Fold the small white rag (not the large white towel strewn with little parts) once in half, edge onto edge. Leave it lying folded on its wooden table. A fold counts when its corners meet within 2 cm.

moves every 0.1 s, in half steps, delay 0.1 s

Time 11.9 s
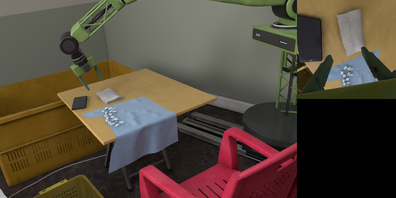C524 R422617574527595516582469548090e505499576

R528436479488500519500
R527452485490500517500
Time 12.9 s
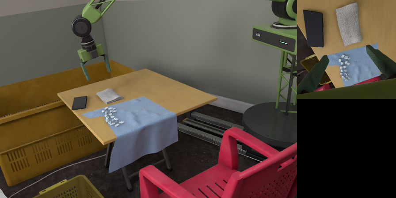C524 R429606570514599508585484550104e513476577

hold
hold
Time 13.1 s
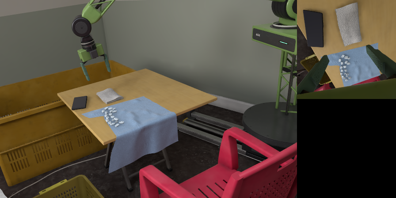C524 R429606570514599508585484550104e513476577

hold
hold
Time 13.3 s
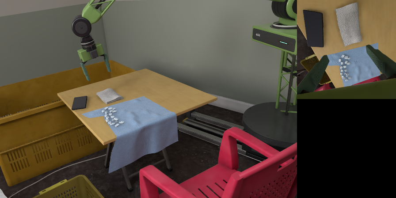C524 R429606570514599508585484550104e513476577

hold
hold
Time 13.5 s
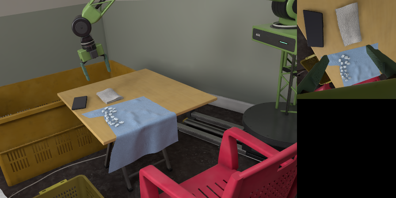C524 R429606570514599508585484550104e513476577

done
